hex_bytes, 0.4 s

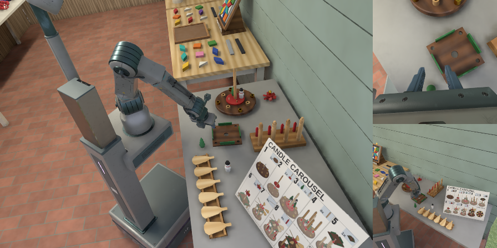R -22 923 981, 20 89 42, 90 0 -43, 42. Base. Camera 1027, -10 67 73, 99 14 0

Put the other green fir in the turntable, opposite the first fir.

5237AE6FC9937D54C79D8800800800
